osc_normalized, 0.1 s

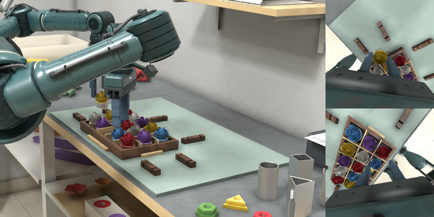R 378 -67 96, 0 0 -100, -70 -71 0, 52. L 435 173 95, 0 0 -100, 71 -70 0, 39. Base. Camera -196 -1237 514, 49 82 -29, 86 -51 2

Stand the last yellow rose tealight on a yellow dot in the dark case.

[-0.026, -0.122, 0.027, 0.000, 0.000, 0.000, 0.05, -0.044, -0.130, 0.053, 0.000, 0.000, 0.000, 0.35, 0.000, 0.000, 0.000]
